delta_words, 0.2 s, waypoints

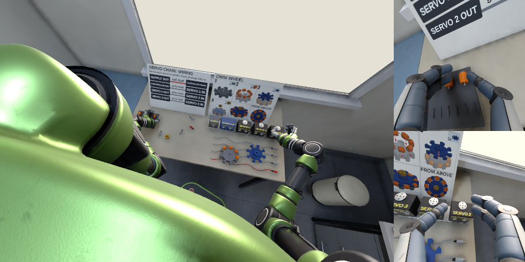R 476 742 380, 24 53 81, 95 -28 -10, 43, tips 0 -30 145, 12 29 147, -12 29 147. L -302 880 558, 5 61 79, 82 42 -37, 26, tips 0 22 145, 12 -21 146, -12 -22 147. Base. Camera 939, 0 90 44, 100 0 0

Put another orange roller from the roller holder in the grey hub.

R right 0t500500500i500500500m500500500 L right 1 down 5 away 2 tipaway 0 close 1t500500500i500500500m500500500 B500500500
